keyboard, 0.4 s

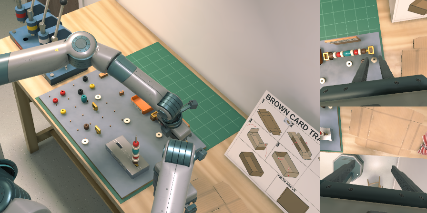R 97 1207 715, 0 100 0, 55 0 -84, 128. L 145 1411 1112, 20 97 16, 62 0 -79, 34. Base. Camera 1480, 4 74 68, 100 -5 0

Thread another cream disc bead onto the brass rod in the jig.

L> a1 f30 s1
